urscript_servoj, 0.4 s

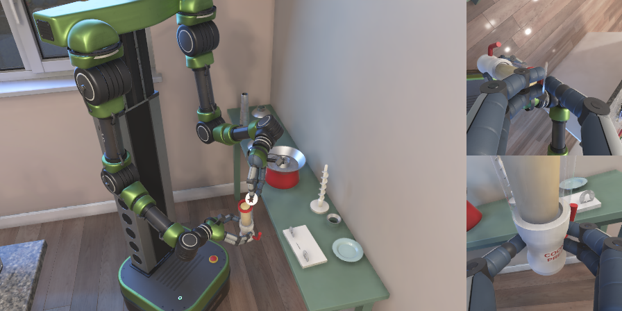R joints 6 -12 85 83 -92 0, 452 -42 815, 64 71 -27, 70 -69 -15, 39, tips 0 -28 145, 12 29 146, -12 28 146. L joints -12 2 119 67 -78 118, 482 -44 1005, 18 -58 -79, 5 -80 60, 0, tips 0 8 145, 12 -7 147, -12 -7 147. Torso joints 633. Base. Camera 936 -833 1806, -45 67 -58, 84 55 -1
servoj([0.1063, -0.2046, 1.4869, 1.4463, -1.6000, 0.0054]) # right
rq_move(176) # right
set_thumb([0.000, -0.028, 0.145]) # right
set_index([0.012, 0.029, 0.146]) # right
set_middle([-0.012, 0.028, 0.146]) # right
servoj([-0.2163, 0.0273, 2.0697, 1.1696, -1.3531, 2.0666]) # left
rq_move(255) # left
set_thumb([0.000, 0.008, 0.145]) # left
set_index([0.012, -0.007, 0.147]) # left
set_middle([-0.012, -0.007, 0.147]) # left
set_torso([0.633])
set_base([0.000, 0.000, 0.0000])

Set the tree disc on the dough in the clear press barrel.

servoj([0.1046, -0.2048, 1.4886, 1.4453, -1.5978, 0.0079]) # right
rq_move(206) # right
set_thumb([0.000, 0.004, 0.132]) # right
set_index([0.012, 0.002, 0.138]) # right
set_middle([-0.012, 0.002, 0.137]) # right
servoj([-0.2553, -0.0386, 2.1056, 1.1755, -1.2290, 2.1546]) # left
set_thumb([0.000, 0.002, 0.142]) # left
set_index([0.012, -0.003, 0.145]) # left
set_middle([-0.012, -0.001, 0.145]) # left
